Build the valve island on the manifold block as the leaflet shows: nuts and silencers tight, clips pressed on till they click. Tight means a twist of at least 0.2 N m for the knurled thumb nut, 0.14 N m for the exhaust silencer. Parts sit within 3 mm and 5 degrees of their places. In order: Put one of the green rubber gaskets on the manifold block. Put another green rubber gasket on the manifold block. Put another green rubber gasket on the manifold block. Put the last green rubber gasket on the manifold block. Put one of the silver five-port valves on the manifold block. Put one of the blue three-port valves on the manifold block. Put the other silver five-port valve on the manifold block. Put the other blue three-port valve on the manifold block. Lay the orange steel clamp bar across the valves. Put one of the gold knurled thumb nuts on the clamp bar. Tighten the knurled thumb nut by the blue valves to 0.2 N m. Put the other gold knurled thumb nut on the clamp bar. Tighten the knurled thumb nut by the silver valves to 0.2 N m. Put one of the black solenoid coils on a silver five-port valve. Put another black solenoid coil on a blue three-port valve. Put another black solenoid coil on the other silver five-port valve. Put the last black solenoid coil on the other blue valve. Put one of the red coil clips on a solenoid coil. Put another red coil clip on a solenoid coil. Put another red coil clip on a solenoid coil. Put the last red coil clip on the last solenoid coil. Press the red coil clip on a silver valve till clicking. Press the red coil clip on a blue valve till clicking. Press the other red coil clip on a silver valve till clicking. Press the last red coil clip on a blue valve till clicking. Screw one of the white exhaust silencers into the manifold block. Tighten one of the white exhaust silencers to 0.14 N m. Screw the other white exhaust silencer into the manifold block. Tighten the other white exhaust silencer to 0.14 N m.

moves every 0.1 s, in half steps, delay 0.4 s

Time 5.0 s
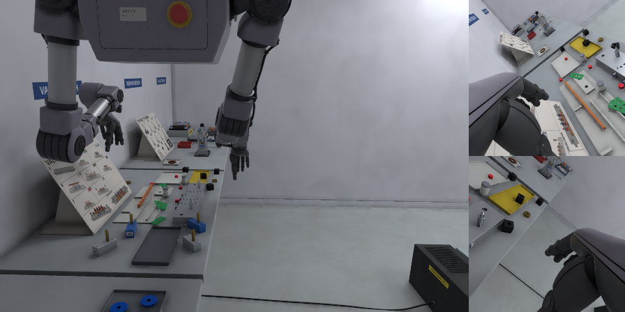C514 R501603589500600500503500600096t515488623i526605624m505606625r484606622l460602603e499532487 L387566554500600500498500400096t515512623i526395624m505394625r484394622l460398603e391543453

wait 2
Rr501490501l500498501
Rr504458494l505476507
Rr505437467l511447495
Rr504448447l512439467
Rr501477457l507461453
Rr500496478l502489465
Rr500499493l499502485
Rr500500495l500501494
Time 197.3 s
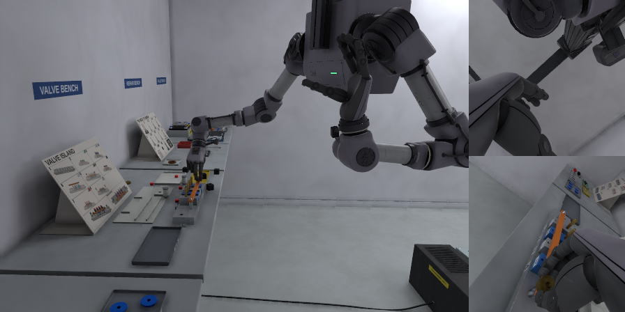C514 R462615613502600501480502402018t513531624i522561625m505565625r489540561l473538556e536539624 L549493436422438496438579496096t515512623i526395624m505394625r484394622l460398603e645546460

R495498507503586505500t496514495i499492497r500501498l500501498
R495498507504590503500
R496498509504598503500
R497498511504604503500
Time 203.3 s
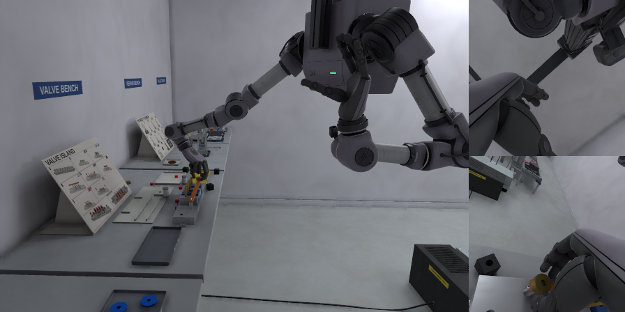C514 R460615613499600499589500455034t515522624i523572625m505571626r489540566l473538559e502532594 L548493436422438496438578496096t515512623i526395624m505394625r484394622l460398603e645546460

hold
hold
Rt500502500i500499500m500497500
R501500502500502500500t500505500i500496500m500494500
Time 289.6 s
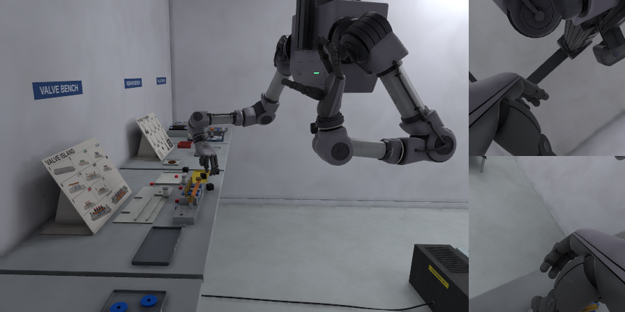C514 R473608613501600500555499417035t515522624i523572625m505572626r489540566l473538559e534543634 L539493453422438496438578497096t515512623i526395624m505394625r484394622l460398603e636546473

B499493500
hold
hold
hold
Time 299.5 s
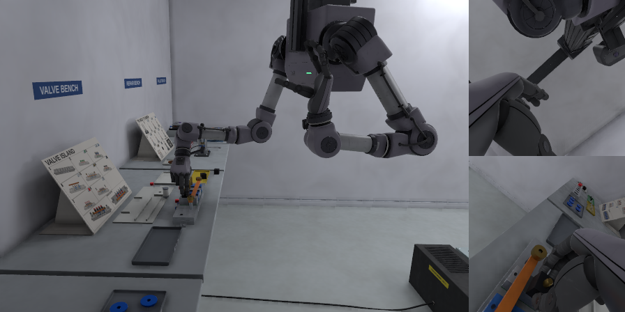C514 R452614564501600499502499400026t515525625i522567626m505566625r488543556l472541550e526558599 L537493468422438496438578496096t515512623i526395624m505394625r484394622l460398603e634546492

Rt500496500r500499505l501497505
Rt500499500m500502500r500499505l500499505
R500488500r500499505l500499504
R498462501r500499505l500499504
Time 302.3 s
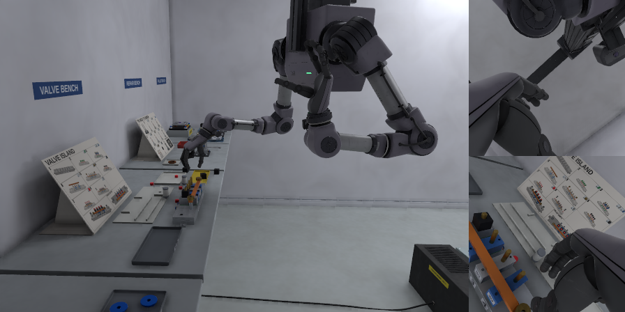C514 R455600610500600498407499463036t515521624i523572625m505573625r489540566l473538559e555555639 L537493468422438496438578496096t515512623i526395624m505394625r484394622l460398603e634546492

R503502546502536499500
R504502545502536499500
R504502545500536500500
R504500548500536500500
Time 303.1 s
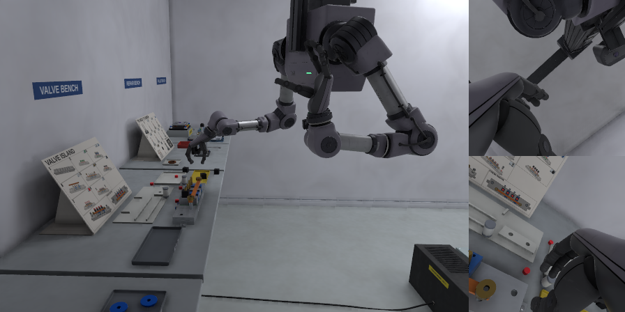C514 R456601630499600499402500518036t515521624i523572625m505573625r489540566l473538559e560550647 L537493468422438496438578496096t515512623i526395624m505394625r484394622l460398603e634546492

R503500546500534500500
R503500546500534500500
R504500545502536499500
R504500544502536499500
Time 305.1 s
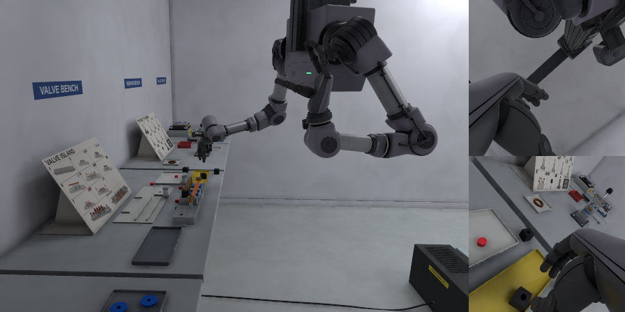C514 R459608670500600499468501595036t515521624i523572625m505573625r489540566l473538559e549547653 L537493468422438496438578496096t515512623i526395624m505394625r484394622l460398603e634546492

R501560502502502499500
R501558502
R500548500
R502534499
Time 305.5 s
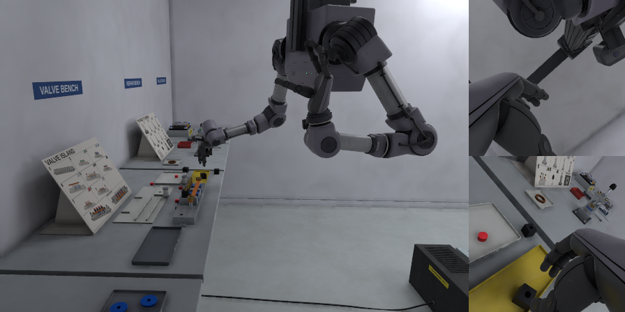C514 R459615670500600499469501595039t515520624i523574625m505574625r489540566l473538559e548549649 L537493468422438496438578496096t515512623i526395624m505394625r484394622l460398603e634546492

R500522500
R500512500
hold
hold
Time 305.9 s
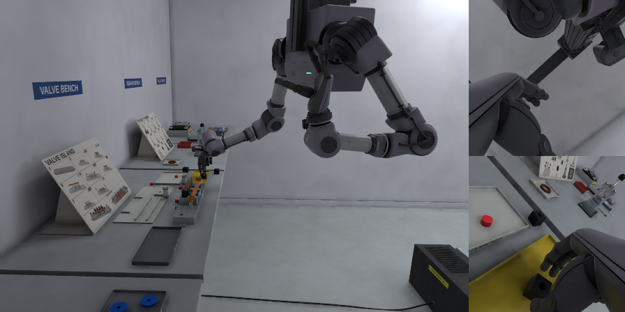C514 R459627670501600500470500595040t515519624i523574625m505574625r489540566l473538559e545553642 L537493468422438496438578496096t515512623i526395624m505394625r484394622l460398603e634546492

hold
Rt500502500i500498500m500498500
Rt500506500i499495500m500495500
Rm500495500
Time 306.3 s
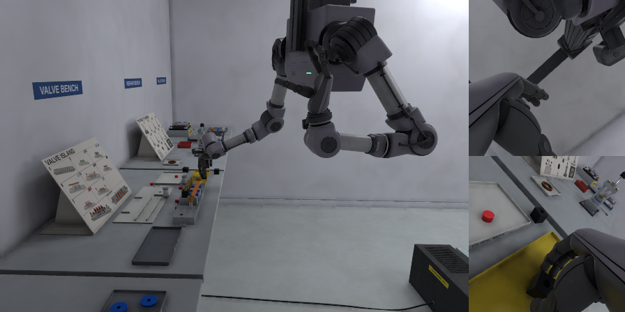C514 R459629670501600500470500595040t515519624i523574625m505574625r489540566l473538559e544554640 L537493468422438496438578496096t515512623i526395624m505394625r484394622l460398603e634546492

Rt500505500i499494500m500495500
Rt500504500i499494500m500495500
Rt500504500i499494500m500495500
Rt500499500i500499500m500495500
Rt501504499i500497499m500498499
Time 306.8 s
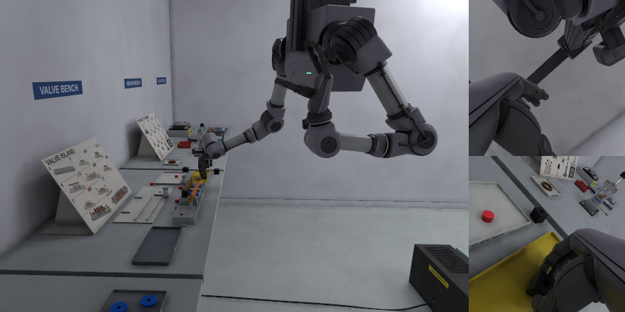C514 R459629670501600500470500595030t515525624i522569626m505570625r489540566l473538559e545554640 L537493468422438496438578496096t515512623i526395624m505394625r484394622l460398603e634546492

Rt501513497i499493498m500495498r500500498l500500498
Rt502522494i499490497m500493497r500500497
Rt502523493i499489497m500491496l500500497
Ri499488497m500490496r500500497
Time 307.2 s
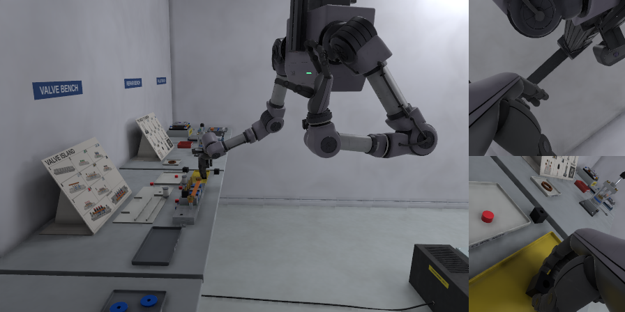C514 R459629670501600500470500595026t515525625i522566626m505565626r489540566l473538559e545554640 L537493468422438496438578496096t515512623i526395624m505394625r484394622l460398603e634546492

Rr500500497l500500498
Rl500500498
Ri499488496r500500497l500500498
R500498500
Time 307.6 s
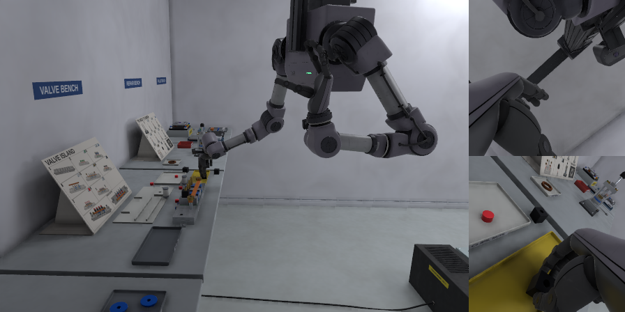C514 R459629670501600500470500595023t515527624i522565626m505565625r489540563l473538557e545554640 L537493468422438496438578496096t515512623i526395624m505394625r484394622l460398603e634546492

R500486500r500501497l500501498
R500468500
R498442501
R498422501r500501499l500501498
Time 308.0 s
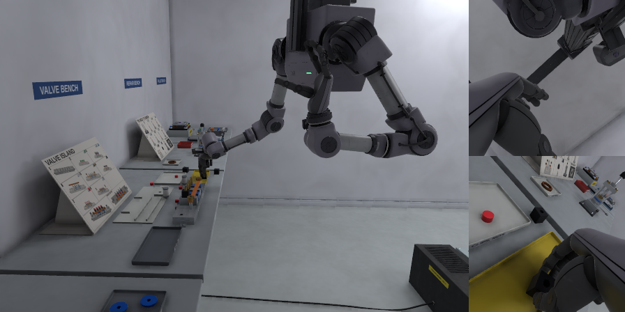C514 R459629670501600500470500595023t515527624i522565626m505565625r489540559l473538555e545554640 L537493468422438496438578496096t515512623i526395624m505394625r484394622l460398603e634546492

R498408501
R500406496500498500500
R497422474500488500500
R495446453499476498500
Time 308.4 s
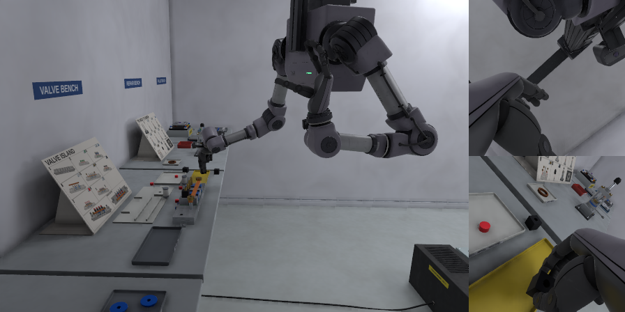C514 R459620670500600500470500595023t514527624i522565626m505565625r488541557l473539553e547552644 L537493468422438496438578496096t515512623i526395624m505394625r484394622l460398603e634546492

R493470438499468498500
R493490433499466498500
R494500430499464498500
R492500431498464501500
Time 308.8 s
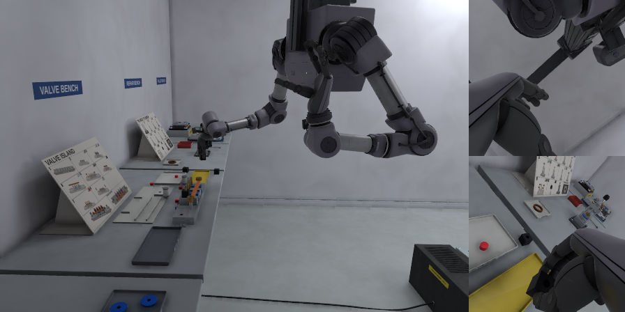C514 R459602667500600501464499593023t514527624i522565626m505565625r488542556l472539551e550545655 L537493468422438496438578496096t515512623i526395624m505394625r484394622l460398603e634546492

R492500431498464501500
R493500433500466500500
R491500430500466500500
R492500431498466501500
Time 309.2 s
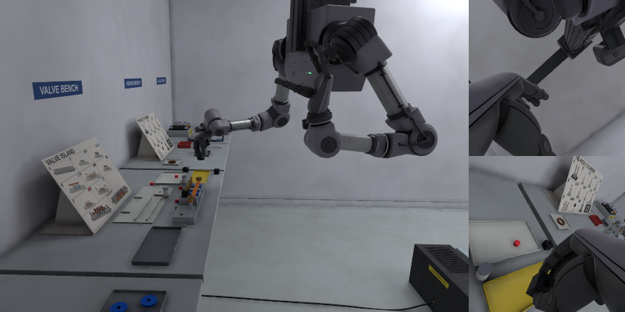C514 R458599652501600500440500580023t514527624i522565626m505565625r488542556l472539551e553549650 L537493468422438496438578496096t515512623i526395624m505394625r484394622l460398603e634546492

R493500433498464501500
R493500433500464500500
R492500431500466500500
R492500431498466501500
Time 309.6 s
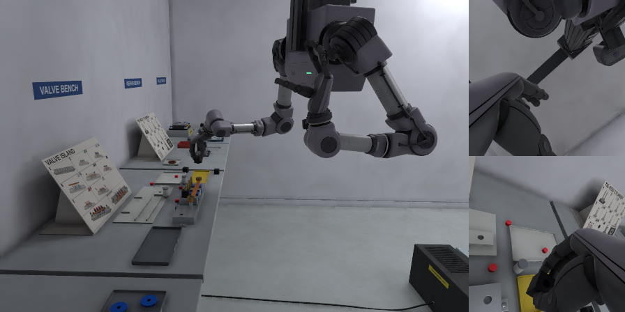C514 R456599636501600501421500562023t514527624i522565626m505565625r488542556l472539551e556554639 L537493468422438496438578496096t515512623i526395624m505394625r484394622l460398603e634546492

R493500433498466501500
R494500430500464500500
R494500430499466498500
R492500436499468498500
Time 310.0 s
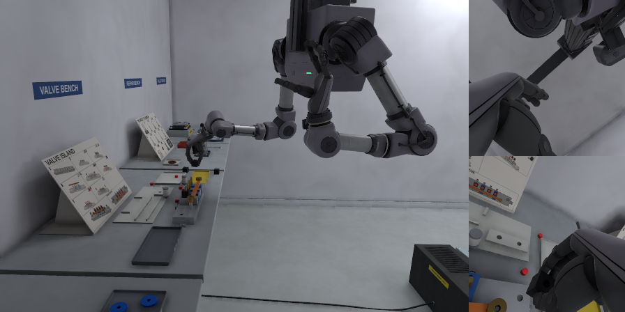C514 R455599621500600501408500539023t514527624i522565626m505565625r488542556l472539551e557559628 L537493468422438496438578496096t515512623i526395624m505394625r484394622l460398603e634546492

R495508453500476500500
R497516470498484501500
R499512485498492501500
R501504497
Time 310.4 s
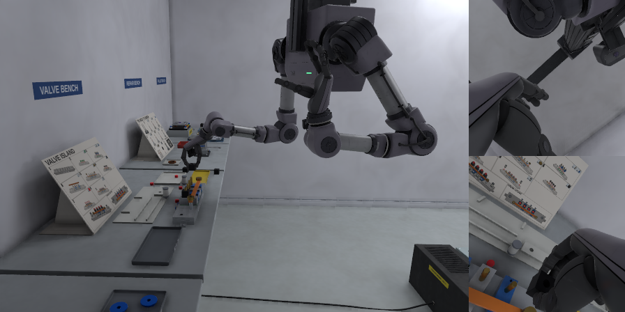C514 R453599606501600501401501513023t514527624i522565626m505565625r488542556l472539551e557562616 L537493468422438496438578496096t515512623i526395624m505394625r484394622l460398603e634546492

hold
hold
R501508502498500501500
R501516502496500502500
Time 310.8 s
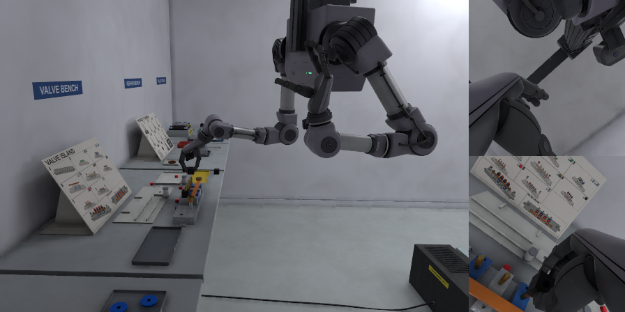C514 R452601600500600501400500502023t514527624i522565626m505565625r488542556l472539551e557562610 L537493468422438496438578496096t515512623i526395624m505394625r484394622l460398603e634546492

R503518501496502502500
R500512500
R500510500
R500510500
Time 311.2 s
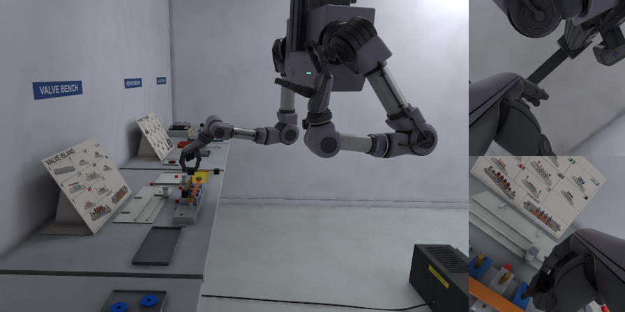C514 R453603600500600500400500502023t514527624i522565626m505565625r488542556l472539551e557562611 L537493468422438496438578496096t515512623i526395624m505394625r484394622l460398603e634546492

hold
hold
hold
R500512500
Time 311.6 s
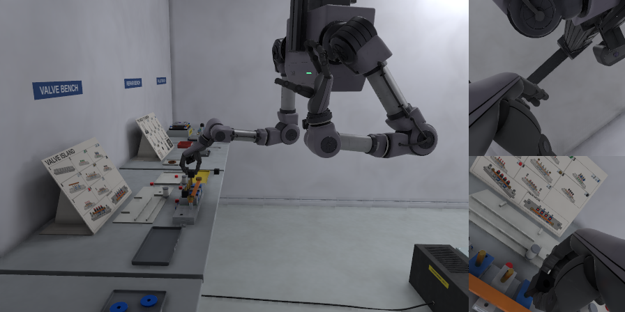C514 R453606600499600499400499503023t514527624i522565626m505565625r488542556l472539551e558562611 L537493468422438496438578496096t515512623i526395624m505394625r484394622l460398603e634546492

R500526500
R500532500
R502528499
R502524499
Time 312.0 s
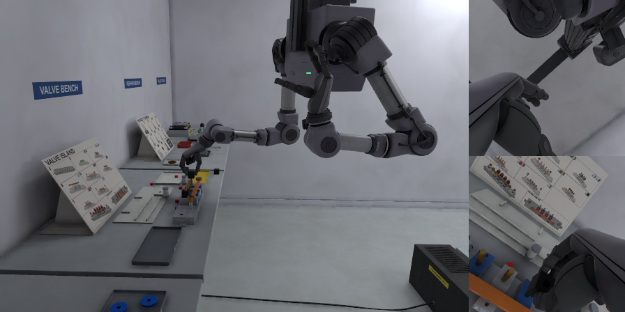C514 R453606600499600499400499503023t514527624i522565626m505565625r488542556l472539551e558562611 L537493468422438496438578496096t515512623i526395624m505394625r484394622l460398603e634546492

R501520502
R501512502
hold
hold
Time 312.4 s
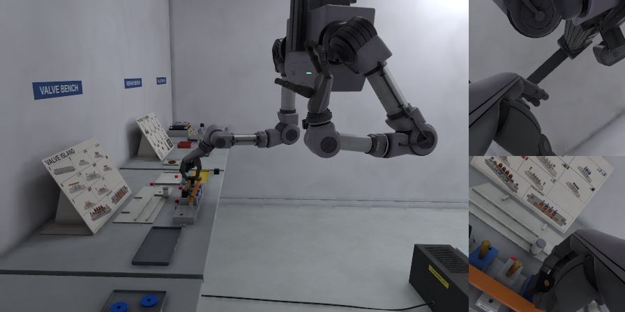C514 R453613600499600499400499503023t514528624i522565626m505565625r488542556l472539551e558562611 L537493468422438496438578496096t515512623i526395624m505394625r484394622l460398603e634546492

Rt503516495i499491497m500492497r500501500l500501500
Rt501506499i500497499m500497499
Rt500499500i500501500m500501500r500499500l500499500
Rr500499500l500499500
Rt500499500m500501500
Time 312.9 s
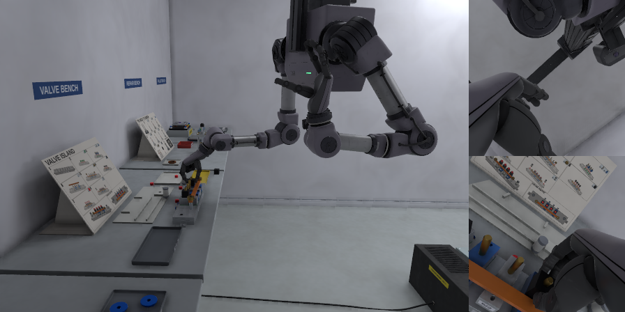C514 R453615600499600499400499503023t514528624i522565626m505565625r488542556l472539551e558562611 L537493468422438496438578496096t515512623i526395624m505394625r484394622l460398603e634546492

Rt500499500i500501500m500501500
Rt500497500i500503500m500503500
Rt500494500i501507500m500506500r500499503l500499502
Rt500496500m500504500r500499505l500499505
Ri500503500r500499505l500500506
R499496498r500499506l500499505
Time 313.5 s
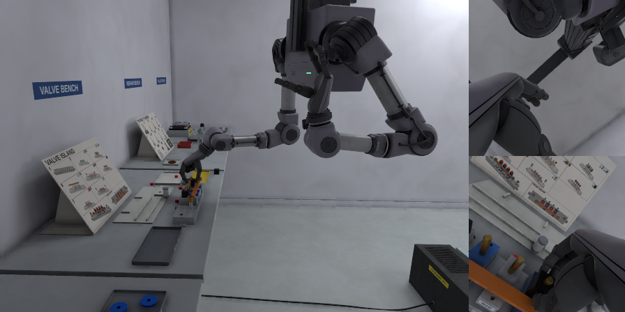C514 R453615600499600499400499503028t515525624i522568626m505568626r488542556l473539551e558562611 L537493468422438496438578496096t515512623i526395624m505394625r484394622l460398603e634546492

R500472500i500499500r500499505l500499503
R499450503l500499502
R500450521500510500500
R502458538500520500500
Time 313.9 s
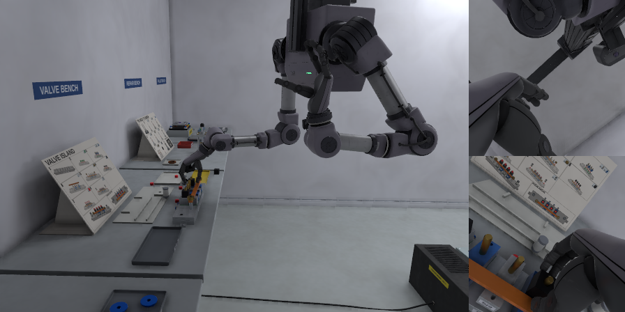C514 R453615600499600499400499503037t515521624i523573626m505572626r489541561l473538556e558562611 L537493468422438496438578496096t515512623i526395624m505394625r484394622l460398603e634546492

R504476553500528500500
R503494560502534499500
R503500564502536499500
R503500564500536500500
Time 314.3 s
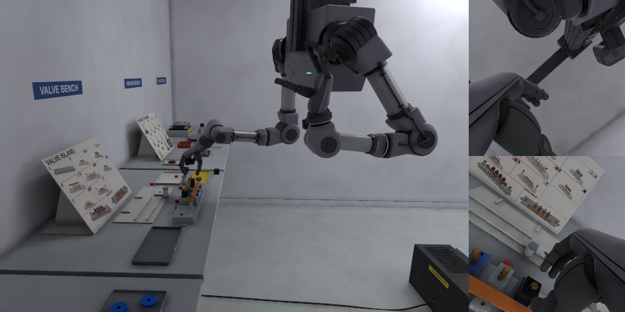C514 R453606603499600499400499508037t515521624i523573626m505572626r489540566l473537559e558562613 L537493468422438496438578496096t515512623i526395624m505394625r484394622l460398603e634546492

R505500563500536500500
R505502563502536499500
R503500564502536499500
R503500564502536499500
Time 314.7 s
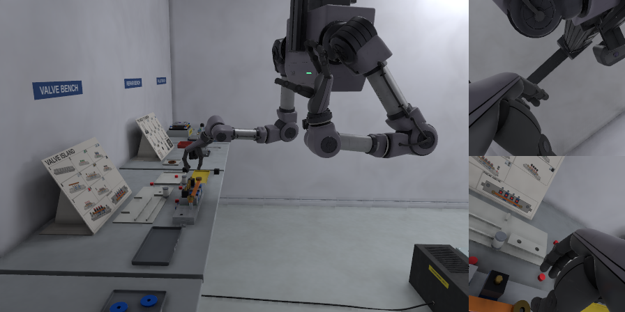C514 R454604617499600499406499533037t515521624i523573626m505572626r489540566l473537559e558561621 L537493468422438496438578496096t515512623i526395624m505394625r484394622l460398603e634546492

R503500564501536497500
R503500564500536500500
R503500564500536500500
R506500565502536499500
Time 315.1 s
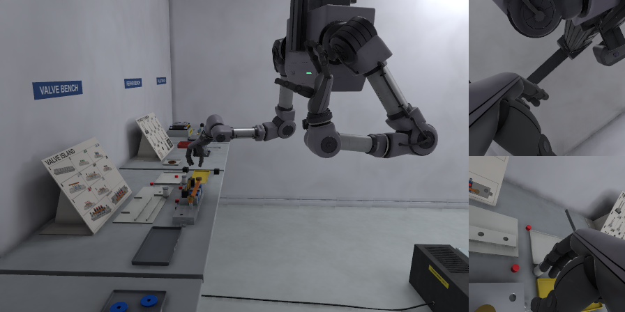C514 R454604631499600500418499558037t515521624i523573626m505572626r489540566l473537559e557558630 L537493468422438496438578496096t515512623i526395624m505394625r484394622l460398603e634546492

R502500563502536499500
R503500564502536499500
R504500566499536498500
R503500564499536498500
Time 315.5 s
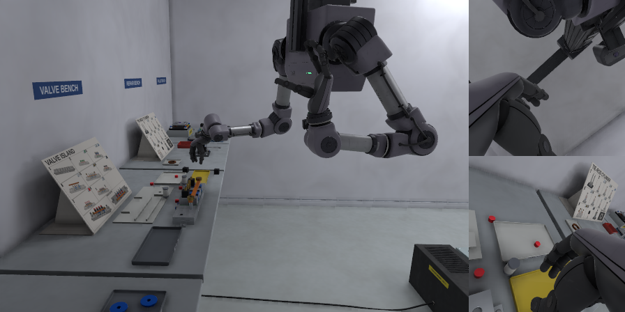C514 R455604645499600499437500578037t515521624i523573626m505572626r489540566l473537559e553555639 L537493468422438496438578496096t515512623i526395624m505394625r484394622l460398603e634546492

R502500563502536499500
R503500564502536499500
R506500565502536499500
R506498565502536499500
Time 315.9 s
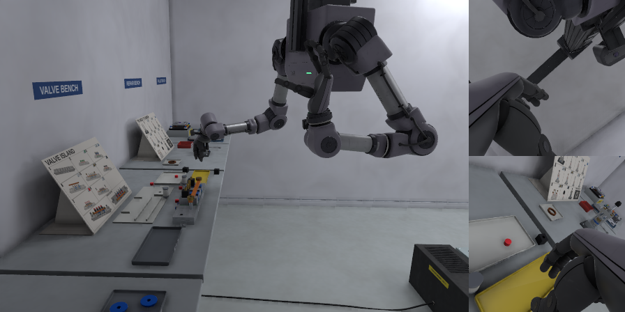C514 R456604659500600499461501592037t515521624i523573626m505572626r489540566l473537559e549551646 L537493468422438496438578496096t515512623i526395624m505394625r484394622l460398603e634546492

R502498563500536500500
R503502560500534500500
R504514544500526500500
R502526524502514499500
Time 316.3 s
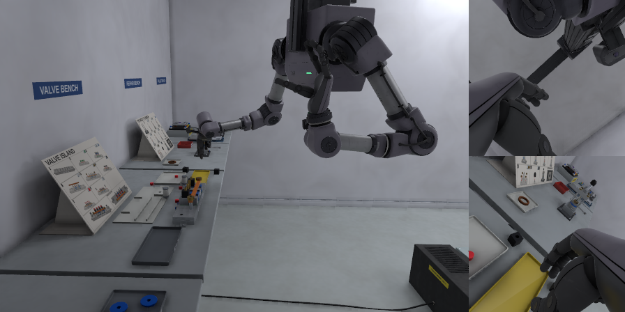C514 R457604674500600500488500599037t515521624i523573626m505572626r489540566l473537559e543547652 L537493468422438496438578496096t515512623i526395624m505394625r484394622l460398603e634546492

R501522511
hold
R500498500500500500500
hold
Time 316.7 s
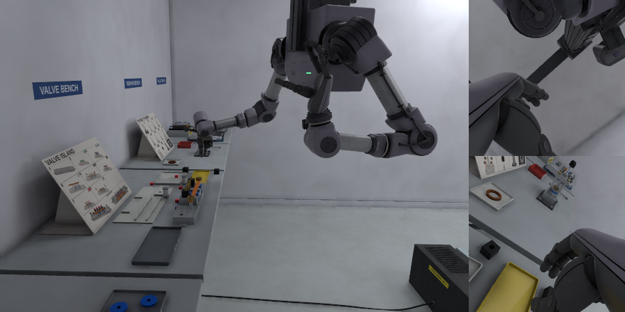C514 R457606685500600499510501599037t515521624i523573626m505572626r489540566l473537559e537544654 L537493468422438496438578497096t515512623i526395624m505394625r484394622l460398603e634546492

hold
B499500500
B490499500
B475496500
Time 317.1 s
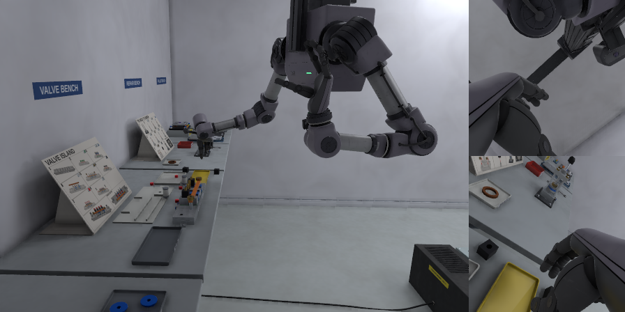C514 R457608686500600500512500599037t515521624i523573626m505572626r489540566l473537559e536544653 L537493468422438496438578496096t515512623i526395624m505394625r484394622l460398603e634546492

B462493500
B458493500
B462494500
B476496500
hold
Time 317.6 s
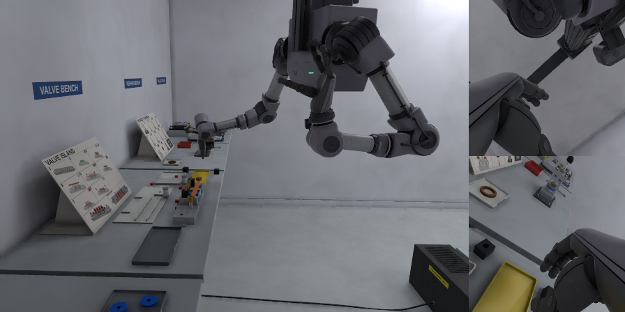C514 R461607687500600500512500599037t515521624i523573626m505572626r489540566l473537559e540544655 L541493470422438496438578496096t515512623i526395624m505394625r484394622l460398603e639546494

R492498498
hold
hold
hold
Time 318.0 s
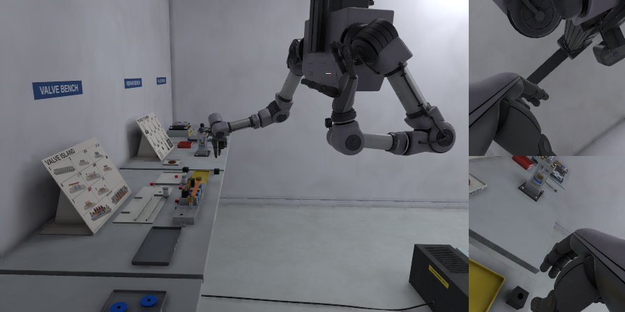C514 R477608695501600500512500599037t515521624i523573626m505572626r489540566l473537559e555544661 L557493477422438496438579497096t515512623i526395624m505394625r484394622l460398603e653546500

hold
R500524500t500499500i500501500m500501500
R501552502i500502500m500502500
R500566500
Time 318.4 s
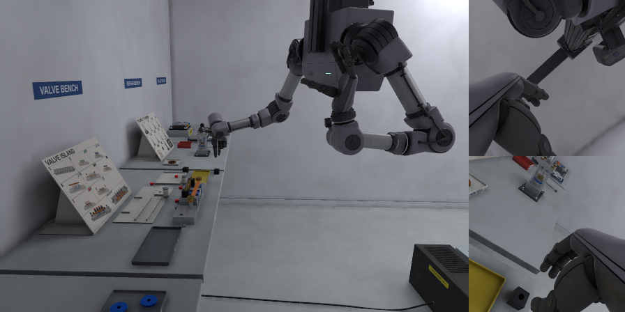C514 R476608694500600500512500599037t515521624i523573626m505572626r489540566l473537559e554544661 L556493477422438496438578496096t515512623i526395624m505394625r484394622l460398603e653546500

R498568501
R501562502
R500552500501500502500
R500540500
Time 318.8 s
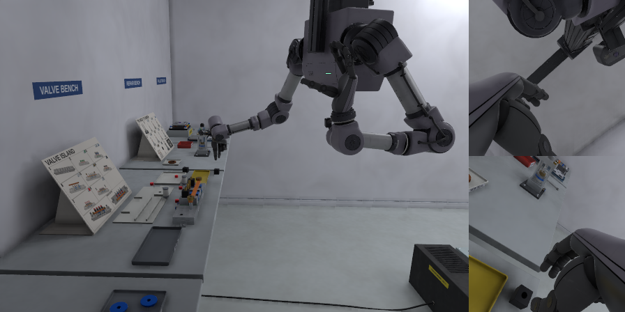C514 R476613694501600500512500599038t515520624i523573626m505573626r489540566l473537559e553546658 L556493477422438496438578496096t515512623i526395624m505394625r484394622l460398603e653546500

R500526500
R502512499
hold
hold
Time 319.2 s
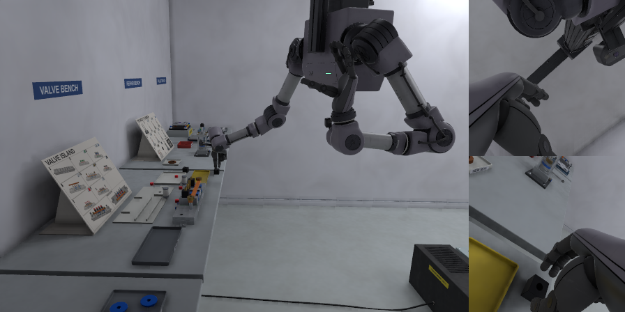C514 R476627695500600499512500599040t515520624i523575626m505574626r489540566l473537559e548550650 L556493477422438496438578496096t515512623i526395624m505394625r484394622l460398603e653546500

hold
hold
hold
R497500504
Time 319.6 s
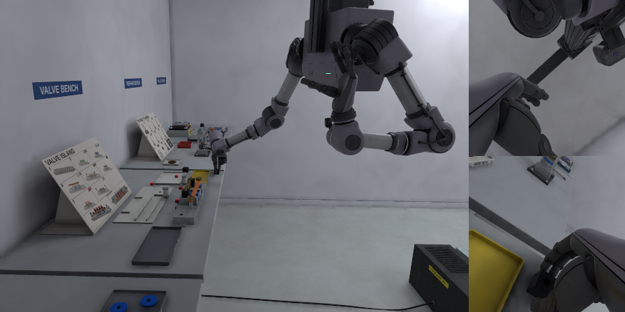C514 R476630694500600500512500599040t515520624i523575626m505574626r489540566l473537559e546550648 L556493477422438496438578496096t515512623i526395624m505394625r484394622l460398603e653546500

hold
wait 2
Rt500502500i500497500m500498500
Rt500505500i499494500m500494500
Ri499494500
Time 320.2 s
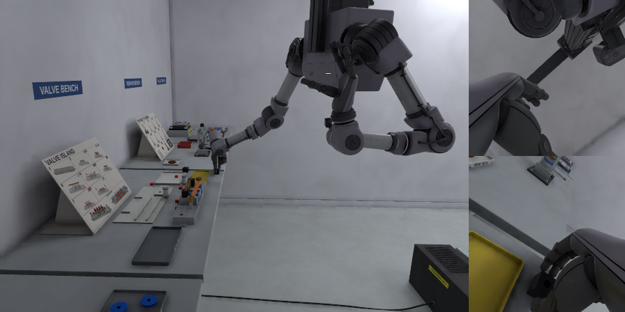C514 R476630695500600500512500599040t515520624i523575626m505574626r489540566l473537559e546550648 L556493477422438496438578496096t515512623i526395624m505394625r484394622l460398603e653546500

Rt500505500i499493500m500494500
Rt500504500i499493500m500494500
Rt500504500i499493500m500494500
Rt500501499i500497499m500499499
Rt501509498i500495498m500497498r500500499
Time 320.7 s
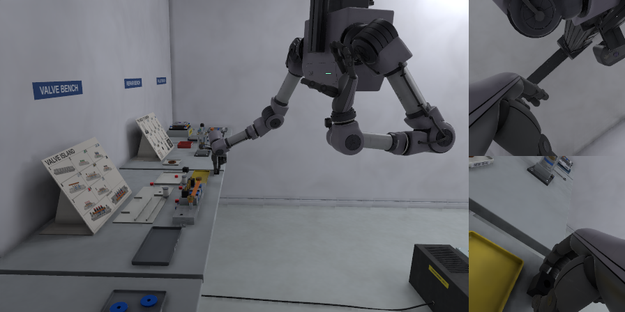C514 R476630695500600500512500599030t515524624i522569626m505569626r489540566l473537559e546550648 L556493477422438496438578496096t515512623i526395624m505394625r484394622l460398603e653546500

Rt502518495i499492497m500494497r500500497l500500498
Rt503523493i499489496m500491496
Rr500500497l500500497
Rm500490497r500500497
Ri499488497l500500498
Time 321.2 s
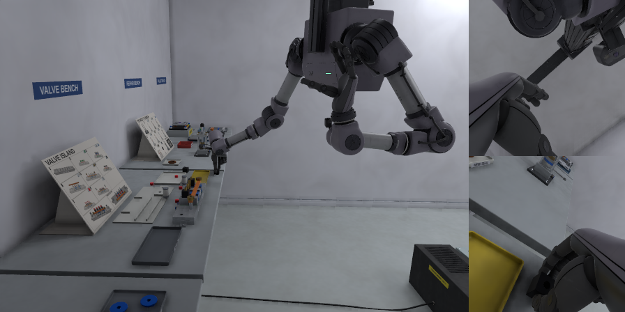C514 R476630695500600500512500599025t514525624i522564626m505565625r489540565l473537559e546550648 L556493477422438496438578496096t515512623i526395624m505394625r484394622l460398603e653546500

Rr500500497l500500498
hold
R500496500i499488496m500490496r500501497l500501498
R500484500
